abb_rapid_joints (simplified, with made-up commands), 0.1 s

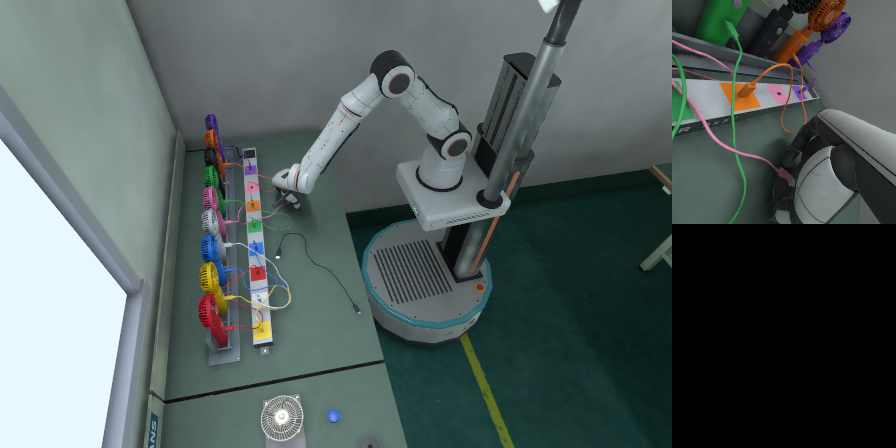R joints -4 35 109 136 -57 -52, 606 -113 0, -14 -12 -98, 40 -92 6, 8, tips 24 46 155, 25 88 157, 9 62 105, -14 57 94, -31 56 84. Torso joints 479. Base. Camera 689 956 1137, -15 -62 -77, -97 25 -1
MoveAbsJ [-3.5,34.6,108.6,135.5,-57.4,-51.7], v10, fine, tool0;
g_MoveTo 8.1;
Set_thumb [24.4,45.5,154.7];
Set_index [25.3,88.1,156.6];
Set_middle [9.0,61.8,105.3];
Set_ring [-14.0,57.2,93.8];
Set_little [-30.7,55.6,84.3];
Set_torso [479.5];
Set_base [0.0,0.0,0.0];

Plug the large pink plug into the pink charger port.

MoveAbsJ [-3.6,34.6,108.6,135.6,-57.6,-51.7], v10, fine, tool0;
g_MoveTo 1.2;
Set_thumb [24.4,50.5,154.7];
Set_index [25.3,82.9,156.7];
Set_middle [8.7,62.6,104.9];
Set_ring [-14.2,56.7,93.3];
Set_little [-30.4,55.6,84.3];
Set_base [0.1,0.1,0.0];
